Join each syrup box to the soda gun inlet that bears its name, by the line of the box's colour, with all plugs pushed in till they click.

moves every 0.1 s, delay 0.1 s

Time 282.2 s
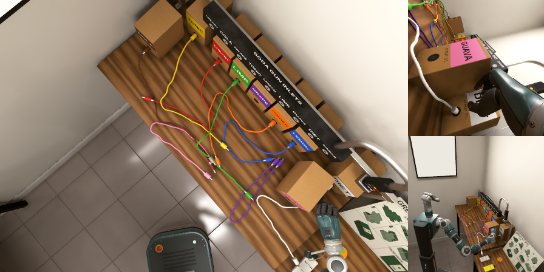C586 R628802202534560572445450567019t515523624i515571625m506544574r490540566l478539559e580789085

R488443490497501498500e511470484
R482450497496498497500e509481496
R476461504495495495500e507492507
R467477518493491493500e508499522
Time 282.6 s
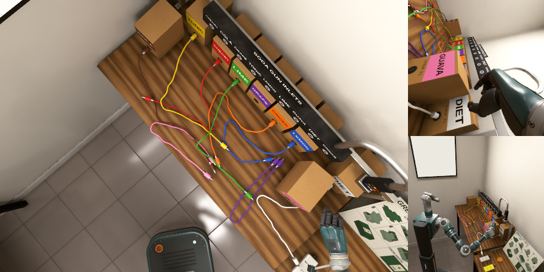C586 R623781197536562570443455569020t515523624i515571625m506544574r490540566l478539559e584778078

R461490531492487491500e512495531
R458498538491484490500e517483535
R458500538491483490500e518475534
R457499537492484490500e516473535
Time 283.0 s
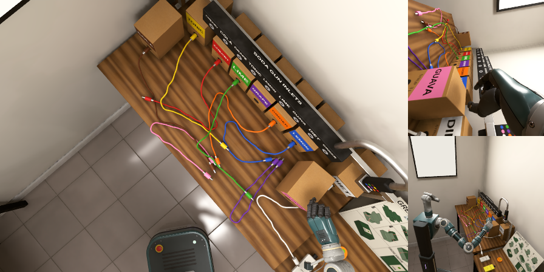C586 R608775208532566568428469563020t515523624i515571625m506544574r490540566l478539559e589774087

R457499537493484490500e514471539
R457498538494484489500e512468541
R458499537495483489500e509465543
R458500537496483489500
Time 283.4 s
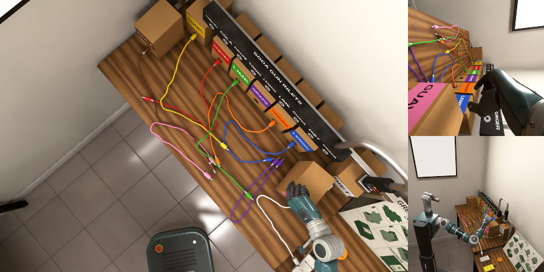C586 R589775225525569568411489544020t515523624i515571625m506544574r490540566l478539559e596759107

R458502536496484488500
R458509536497484488500
R458516535498484488500
R462524532498485489500
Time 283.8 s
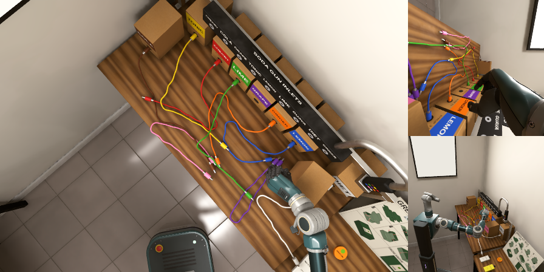C586 R574777239521569569403504525020t515523624i515571625m506544574r490540566l478539559e596746121

R466527528499487490500
R474524521500490493500e484477536
R482518514500493495500e487485525
R491508506
